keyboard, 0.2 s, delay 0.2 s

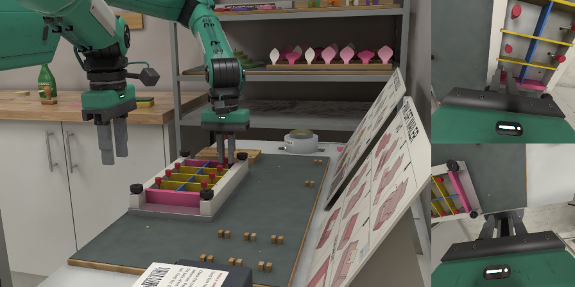R -192 232 838, 0 100 0, -31 0 -95, 40. L 14 334 1133, 0 100 0, -95 0 31, 13. Base. Camera 1231, -1 25 97, 100 4 0

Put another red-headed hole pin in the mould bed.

L> d1 r1 z17
